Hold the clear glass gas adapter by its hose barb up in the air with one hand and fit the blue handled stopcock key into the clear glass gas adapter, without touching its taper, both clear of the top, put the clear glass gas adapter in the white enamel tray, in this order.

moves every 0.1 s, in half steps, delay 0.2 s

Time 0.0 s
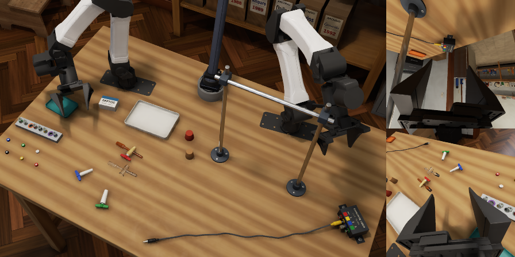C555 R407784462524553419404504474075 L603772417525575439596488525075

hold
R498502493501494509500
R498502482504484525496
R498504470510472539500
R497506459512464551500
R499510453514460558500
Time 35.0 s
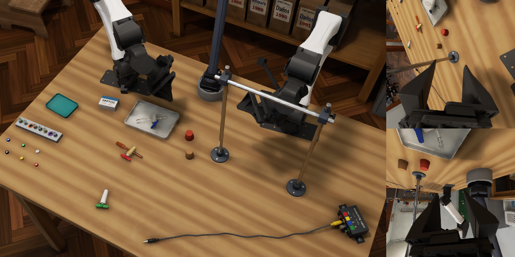C555 R484782479575566493490521597053 L538769453437578500575560527060

hold
hold
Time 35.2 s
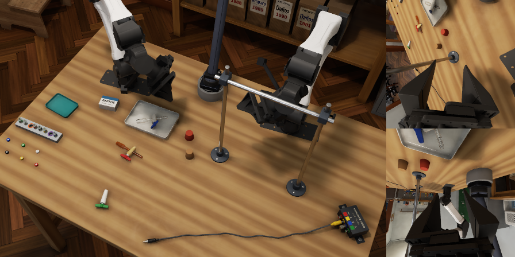C555 R484782479575566493490521597053 L538769453437578500575560527060

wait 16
R502492501
done
